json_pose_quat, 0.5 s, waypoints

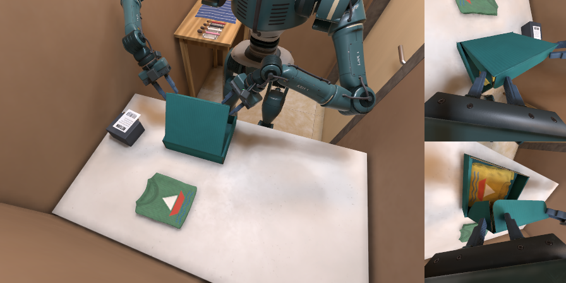R 431 -223 239, 11 56 -82, -62 68 38, 41. L 390 15 238, 28 -51 -82, -39 -84 39, 40. Base. Camera 835 209 832, -42 -26 -87, -47 88 -4
{"right": {"position": [0.431, -0.223, 0.239], "rotation": [0.147, -0.302, 0.905, 0.261], "gripper": 0.041}, "left": {"position": [0.390, 0.015, 0.238], "rotation": [0.238, 0.940, -0.158, 0.189], "gripper": 0.040}, "base": [0.000, 0.000, 0.000]}

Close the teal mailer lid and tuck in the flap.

{"right": {"position": [0.424, -0.218, 0.234], "rotation": [0.149, -0.312, 0.900, 0.264], "gripper": 0.038}, "left": {"position": [0.385, 0.011, 0.232], "rotation": [0.235, 0.938, -0.166, 0.194], "gripper": 0.038}, "base": [0.000, 0.000, 0.001]}
